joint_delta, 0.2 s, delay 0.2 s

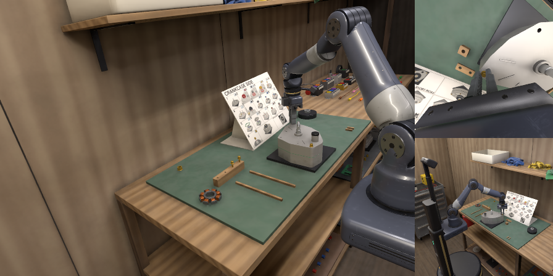R joints 32 47 67 0 65 102, 520 -287 122, 0 0 -100, -72 69 0, 12. Torso joints 529. Base. Camera -8 766 581, 66 -64 -40, -73 -67 -13

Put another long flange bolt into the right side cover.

R498495497500509503519 B500500500
